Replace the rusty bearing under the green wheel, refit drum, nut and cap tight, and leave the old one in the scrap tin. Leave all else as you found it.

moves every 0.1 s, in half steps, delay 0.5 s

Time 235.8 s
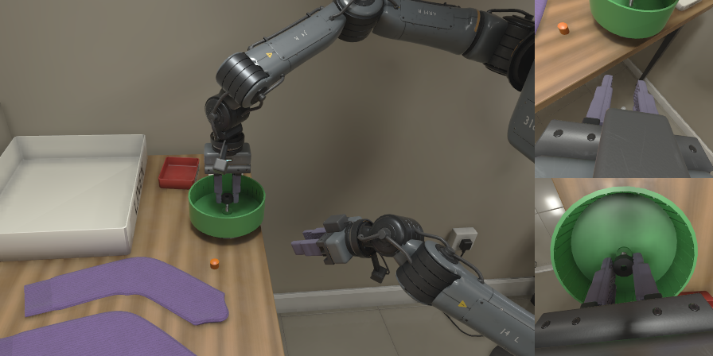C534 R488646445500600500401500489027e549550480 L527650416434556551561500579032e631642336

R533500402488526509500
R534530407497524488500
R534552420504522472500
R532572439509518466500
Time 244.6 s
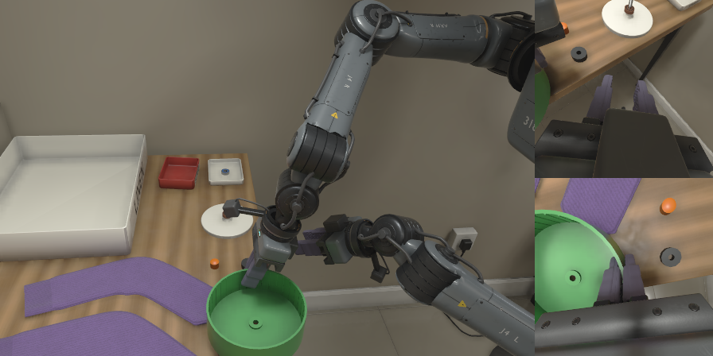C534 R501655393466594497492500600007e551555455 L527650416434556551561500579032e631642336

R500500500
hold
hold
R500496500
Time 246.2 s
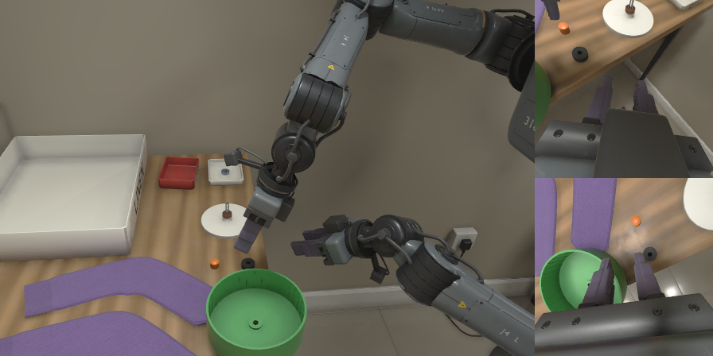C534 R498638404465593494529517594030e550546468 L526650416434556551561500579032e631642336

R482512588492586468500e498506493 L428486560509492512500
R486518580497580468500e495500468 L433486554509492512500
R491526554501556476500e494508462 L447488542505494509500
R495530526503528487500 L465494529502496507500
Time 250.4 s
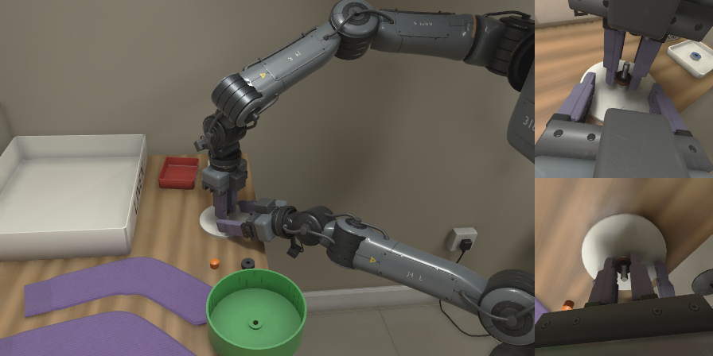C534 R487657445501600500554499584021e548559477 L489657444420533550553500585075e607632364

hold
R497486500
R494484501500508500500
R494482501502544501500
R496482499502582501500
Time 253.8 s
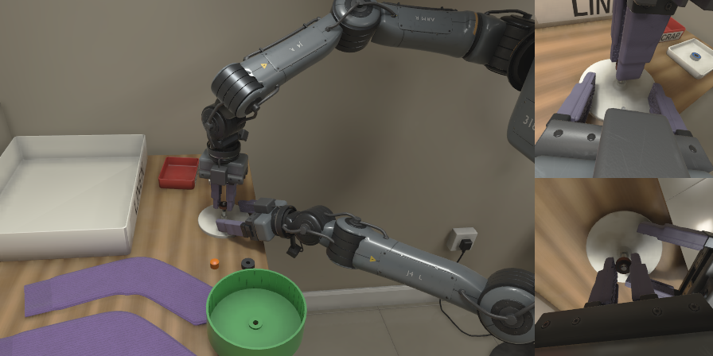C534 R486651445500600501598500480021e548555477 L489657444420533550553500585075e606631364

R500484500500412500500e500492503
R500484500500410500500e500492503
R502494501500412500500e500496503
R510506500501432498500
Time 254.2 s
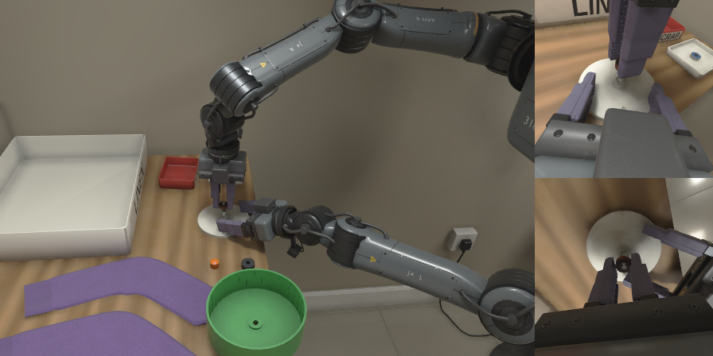C534 R485650445500600500600500500021e548555476 L489657444420533550553500585075e606631364

R511508499501468498500
hold
hold
R506502499500500500500 L506502499500500500500
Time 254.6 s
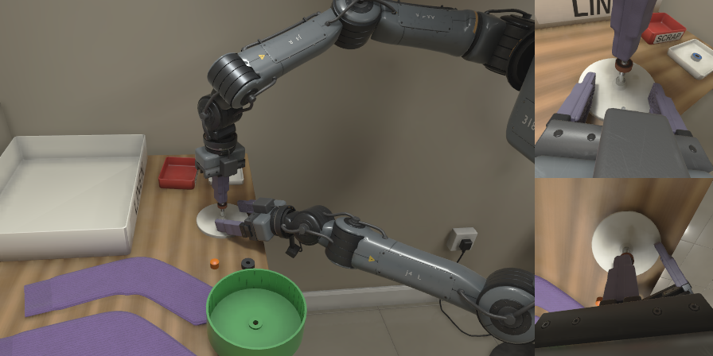C534 R484647445500600500578500562000e548553477 L488657444420533550553500585075e607631364

hold
hold
hold
hold
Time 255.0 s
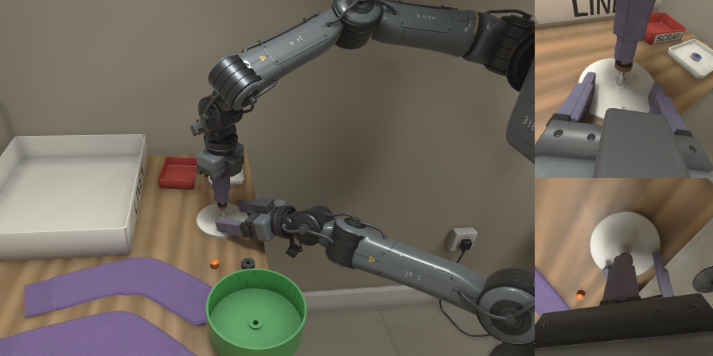C534 R484647445500600501562500578000e548553476 L488657444420533550553500585075e606631364

R500490500 L502512497496500495500
R503482500500502500534 L504520495495500494500
R503484500500512500500 L504528495496500492500
R503494500500524500500 L505534494495500491500
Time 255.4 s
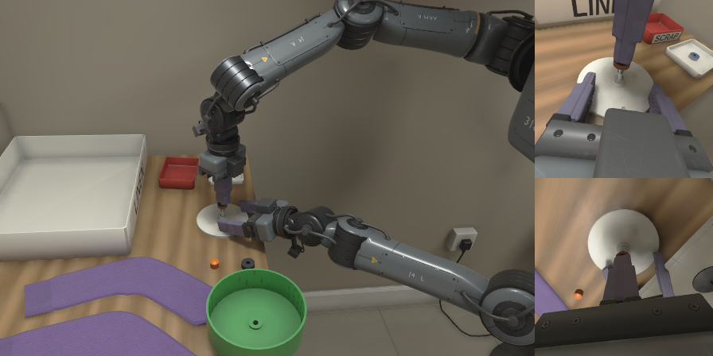C534 R485647445500600501562500578000e548553476 L489657444419532550553500585075e607632364

R506500499500534500500
R506502499498538499500 L512534491
R506500499498538499500
R506500499501536498500
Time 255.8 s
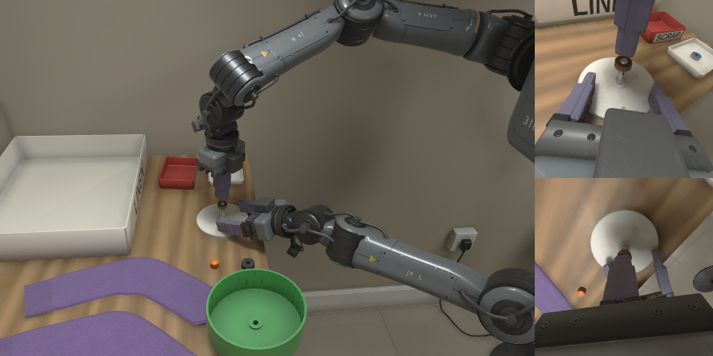C534 R485644445500600501564500577000e548551477 L489657444420534550553500585075e606631364

R507500498500536500500
R507500498500538500500
R506500499500538500500
R506500499500538500500
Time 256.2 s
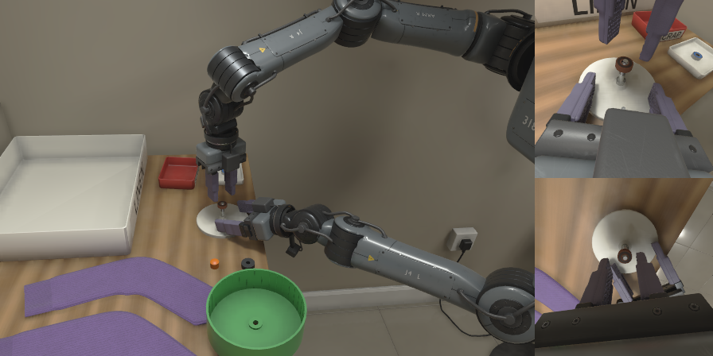C534 R484644445500600500581500558034e548552478 L489657444420534550553500585075e606631364

R504498501500538500500
R506498499498538499500
R507500501500538500500e501494498
R507500501500536500500
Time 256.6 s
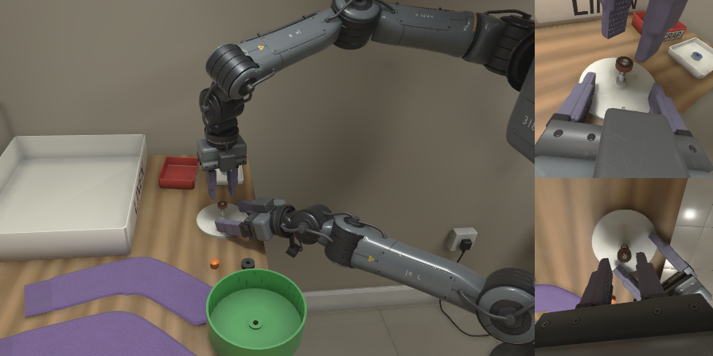C534 R485643445500600500595500533034e548554478 L488657444420534550553500585075e606631364

R507500498500532500500
R506502499501528498500
hold
R504502498498504499500
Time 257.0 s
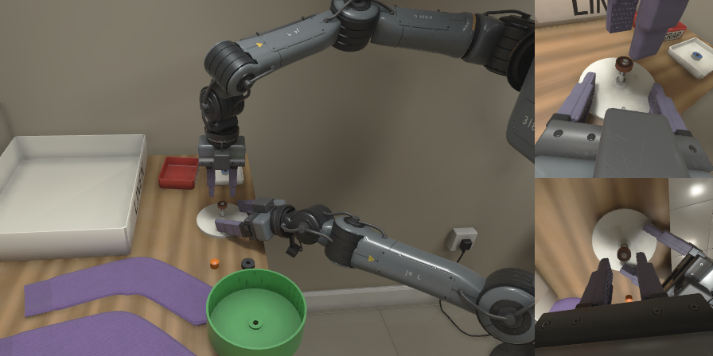C534 R485642445500600500600500504034e548555479 L488657444420534550553500585075e606631364

hold
hold
R506502499
hold
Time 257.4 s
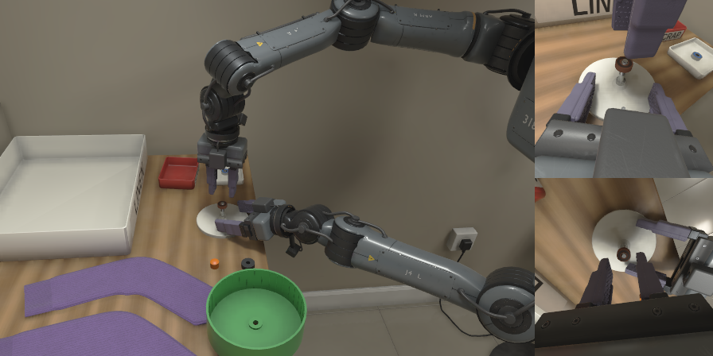C534 R485642445500600501598500481034e548555479 L488657444420534550553500585075e606631364

L506528495
L505520496496500495500
L504512498498500496500
L501504498498500499500
L497494500
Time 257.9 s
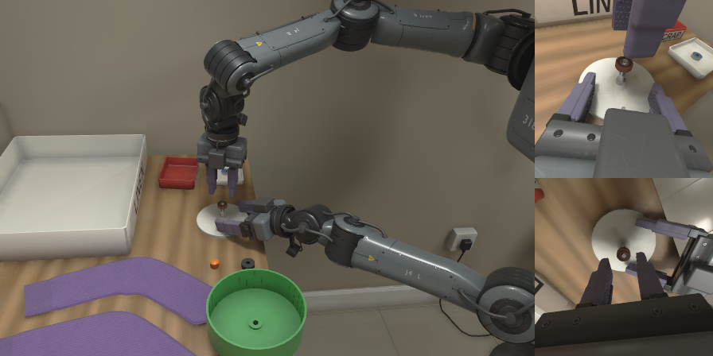C534 R485642445500600500598500480034e548555479 L488657444420534550553500585075e606631364

L494486501498500496500
L489490501498500496500
L486506502496500495500
L493518499
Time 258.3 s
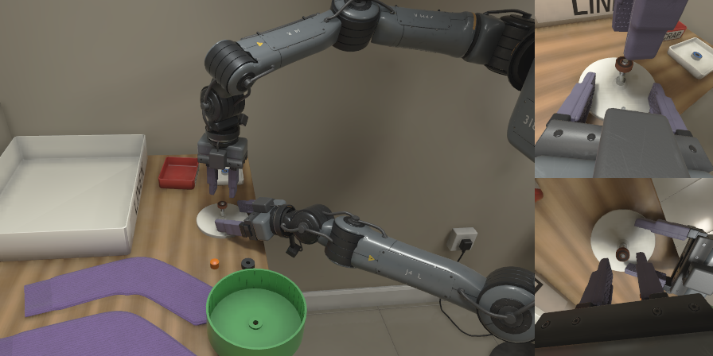C534 R485642445500600500598500480034e548555479 L489657444420534550553500585075e606631364

L500522497
L505526496
L509534495
L511536493
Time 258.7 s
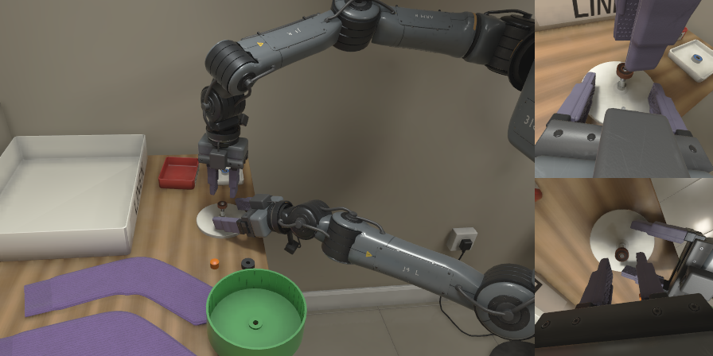C534 R486642445500600500598500480034e548555479 L487656444421537549553500585075e604629364

hold
hold
R506518499
R504534498
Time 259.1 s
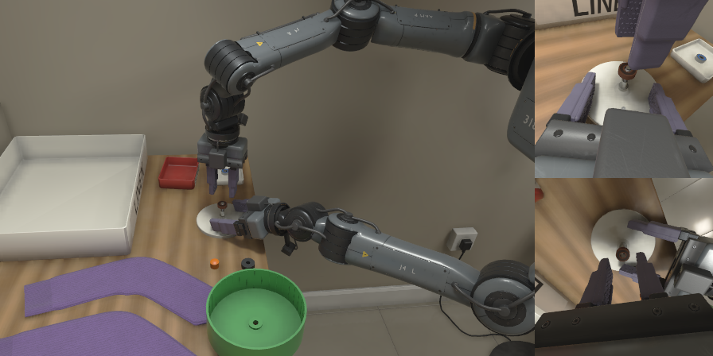C534 R485642445500600500598500480034e548555479 L486657444421536549553500585075e604628366

R507538498
R506534499502500501500
R504526501
R506522499
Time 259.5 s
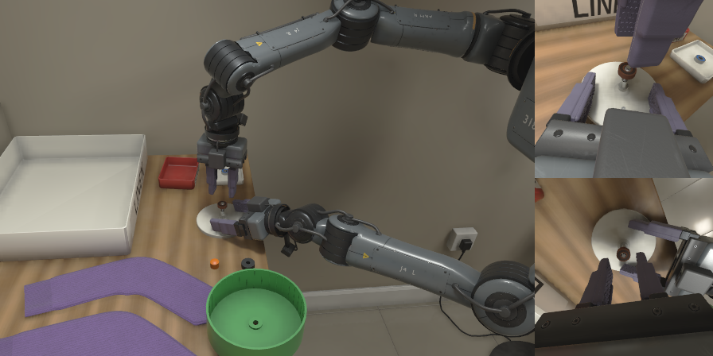C534 R485642445500600500598500480034e548555479 L486657444420534550553500585075e604629365

R506514499
hold
hold
R504502498498500499466
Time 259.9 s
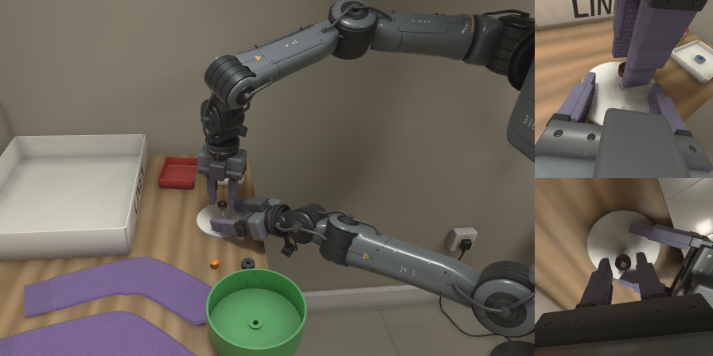C534 R485650445500600501598500480034e548559478 L486657444420534550553500585075e604629365

hold
R506502499
hold
hold
hold
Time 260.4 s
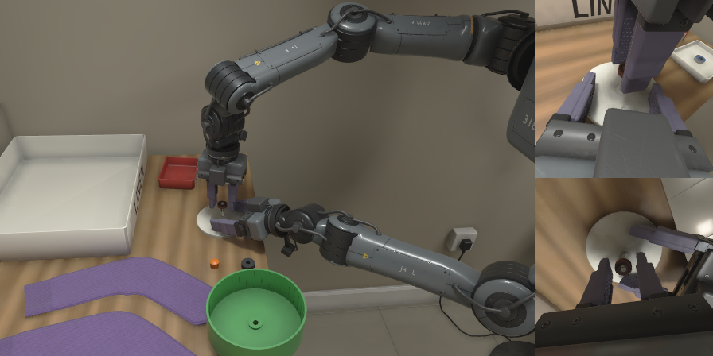C534 R485652445500600501598501480034e548561478 L486657444420534550553500585075e604629365

hold
hold
hold
hold
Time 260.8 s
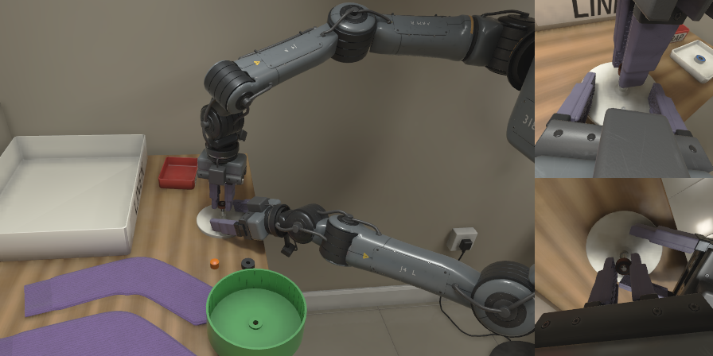C534 R485652445500600500598500480021e548561478 L486657444420534550553500585075e604629365

R510502500
R511504499
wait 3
R510496497e497488500 L513540493
R508490499501494498500 L515544491
R507486498500462500500 L515546491
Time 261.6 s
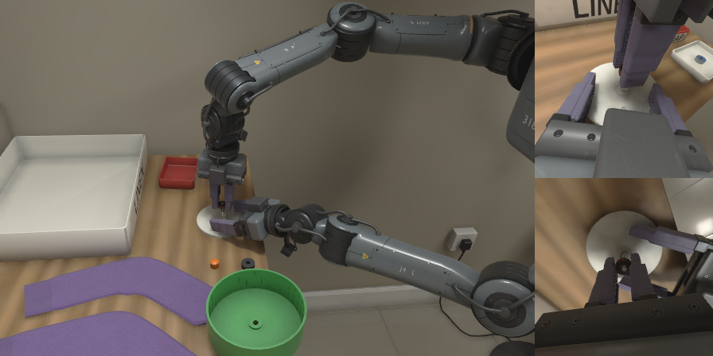C534 R485652445499600500598501480020e548561479 L485657444420534550553500585075e604629365

R504486498500428500500
R504484498500414500500
R502484497500410500500
R502484497500410500500
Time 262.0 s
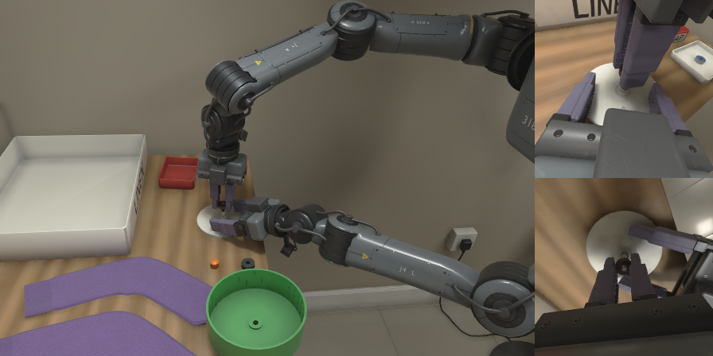C534 R485652445500600500598500481020e548560479 L486657444420534550553500585075e604629365

R501484498500410500500
R501484498500412500500e502486501
R502486497500418500500e501490498
R501488498500450500500e501490498
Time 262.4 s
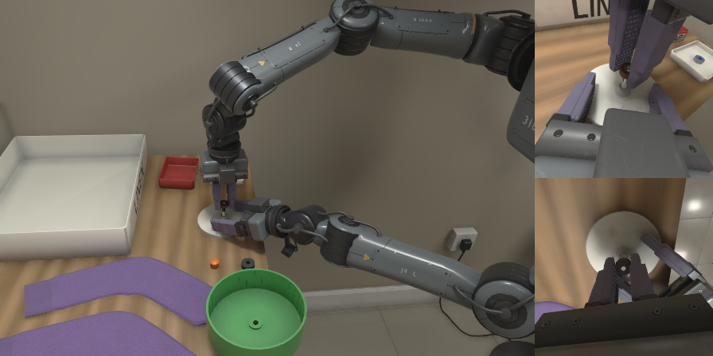C534 R486651445500600500595500532020e548557478 L486657444420533550553500585075e604630365

R501490498500482500500
hold
hold
hold
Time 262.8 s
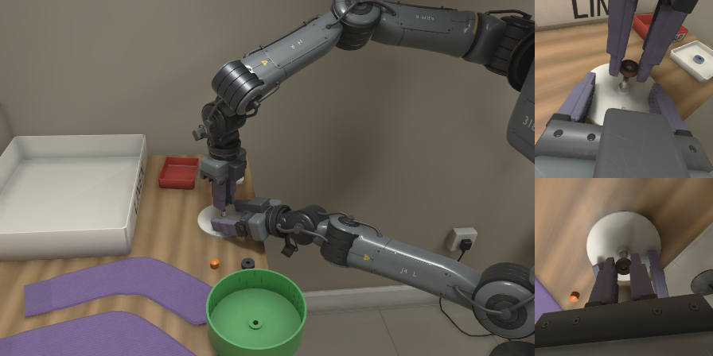C534 R486650445500600500554500584020e548554478 L486657445420533550553500585075e604630365

hold
R508506499
R510508500
hold
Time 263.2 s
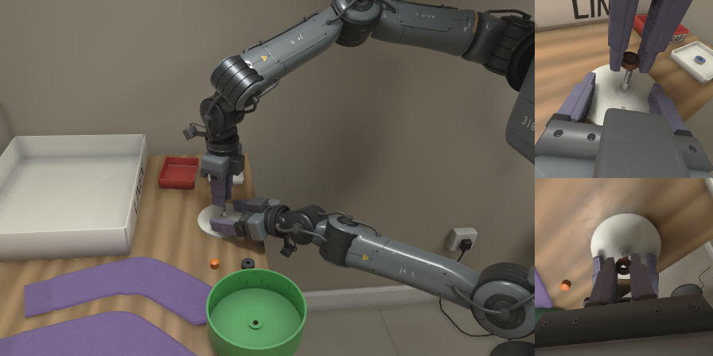C534 R484648445499600500540500592020e548552477 L485657444420533550553500585075e604630365

hold
hold
R507502498
R508498499
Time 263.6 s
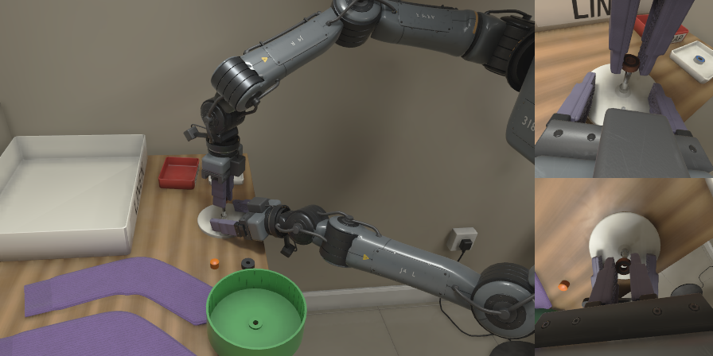C534 R485648445499600500540500591020e548553478 L486657444420533550553500585075e604630365

R511492499
R511488499
R510486500
hold
R507500501
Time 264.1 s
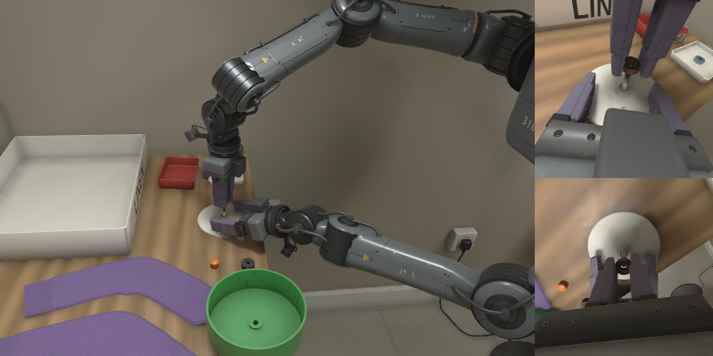C534 R485649445499600500541500591020e548553478 L486657444420533550553500585075e604630365

hold
hold
hold
hold
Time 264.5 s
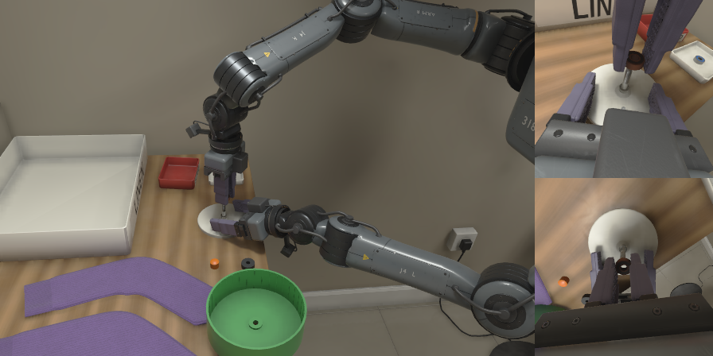C534 R486646445499600500540500591020e549551479 L486657445420533550553500585075e604630365

R507502498
R504500498
R504500498
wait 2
R496488512499498507500 L511534493495500491500
R482476529501494516500 L506524495495500494500
R461476556503490525500e511488564 L501514498498500496500
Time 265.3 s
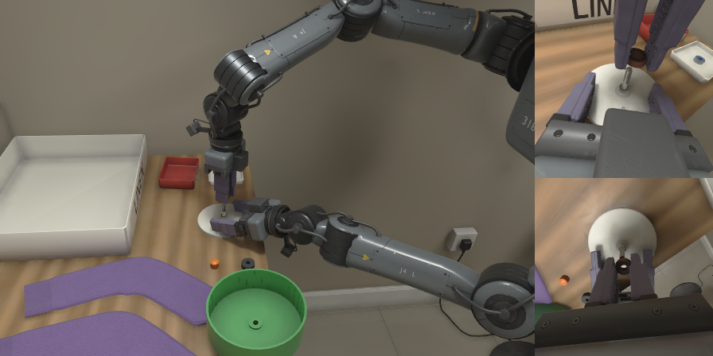C534 R486645445499600500540500591020e549550479 L486657445420533550553500585075e604630365

R445484577505488532500 L499504502500500497500
R438492586505486532500 L500498500
R436498585508486529500 L500492500498500499500
R436504585509486525500e510518543 L502476497
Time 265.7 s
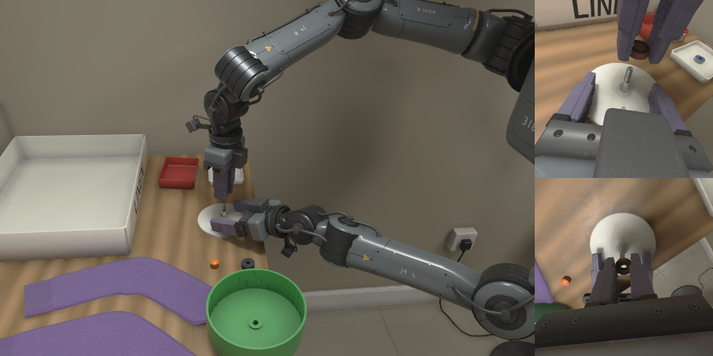C534 R485643447495600500539501592020e549549481 L486657444420534550553500585075e604630365

R436508585510486520500e507526533 L510462490498500499500
R442516584509486515500e501536521 L533468470495502494500
R448526576508488509500e498538506 L557478453493504489500
R468536548506494505500e495534494 L574494441491506488500
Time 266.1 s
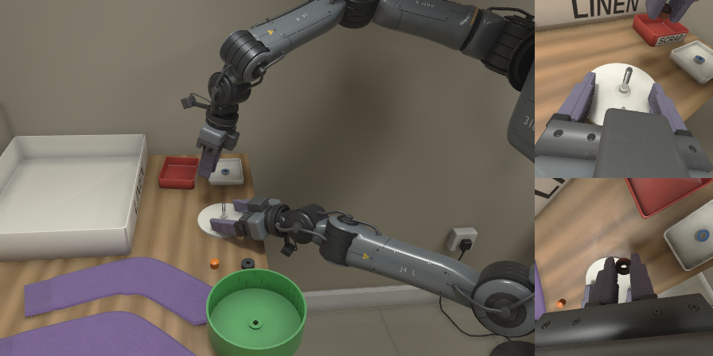C534 R472640463473596502529506595020e551547495 L486657445420534550553500585075e604629366

R487536520504498501500 L578502439491506488500
R496522505 L576506438493506487500e546522437
R499508502 L577506441493508487500
L573504442491508488500
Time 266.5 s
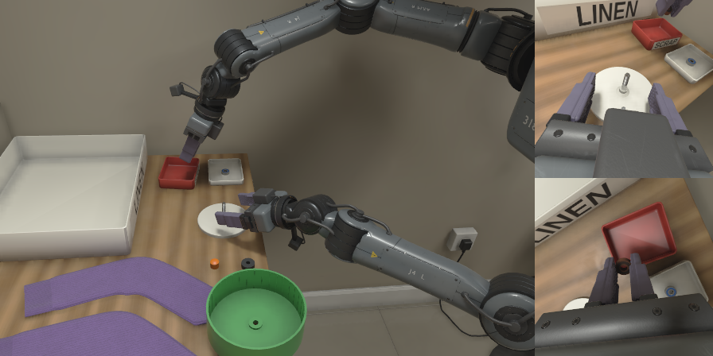C534 R459642482461592505518502598020e553553502 L491649440422538550554501584075e606631361

L570504446491506488500
L554504456493504489500
L535502471496504492500
L517500488
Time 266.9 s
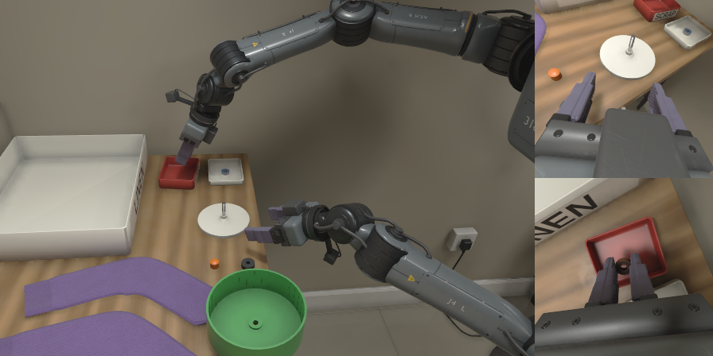C534 R455648487459591507516500599020e552558500 L508649427428548551558500582075e617638347

L504500498
hold
hold
hold
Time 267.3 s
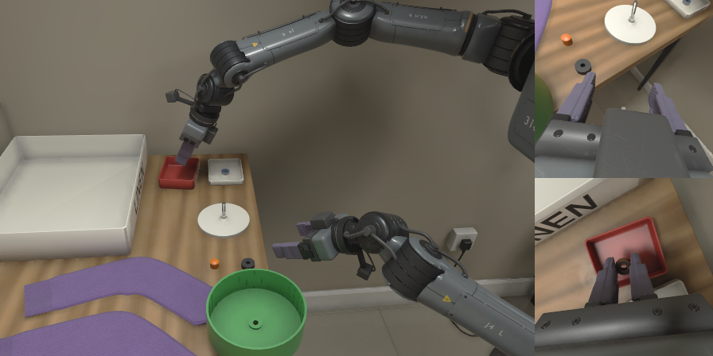C534 R456648487460591507517500599020e552558500 L521650417434556550561500579075e626640338

hold
R497500500
R494498501
hold
hold
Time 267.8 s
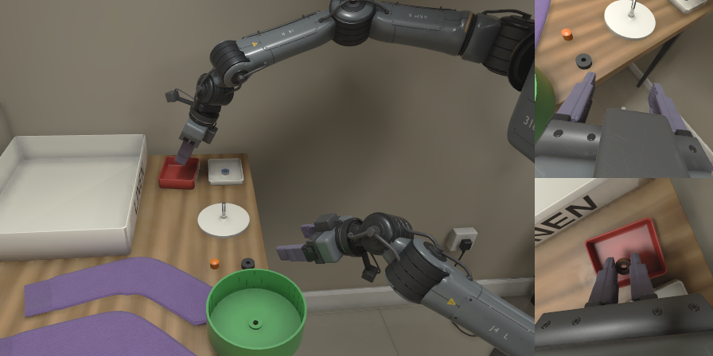C534 R455648487460591507517500599020e552558500 L523650416435557551562500579075e627641337

hold
R498520503500498500500
R495540504
R498546503
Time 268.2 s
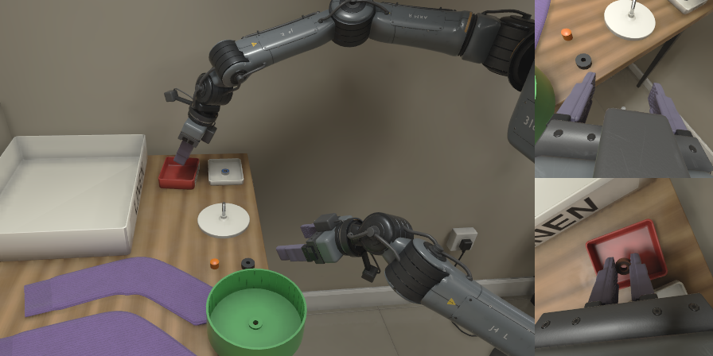C534 R455647487460591507517500599020e551559499 L523650416435557551562500579075e627641337

R500540500
R500532500
R500524500
R499512502
R500504500
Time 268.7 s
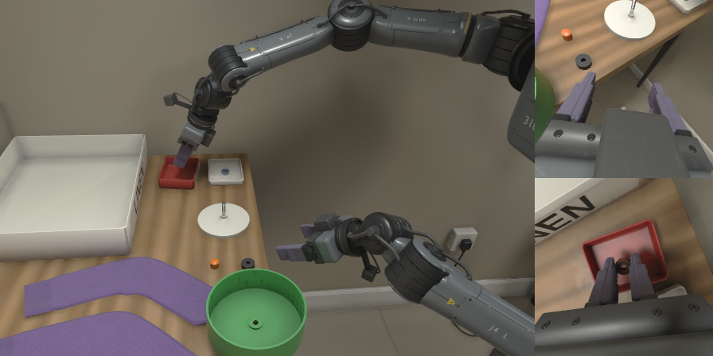C534 R454652487460591506516500599020e551562498 L523650416435557551562500579075e627641337

hold
hold
R500500500500500500511
hold
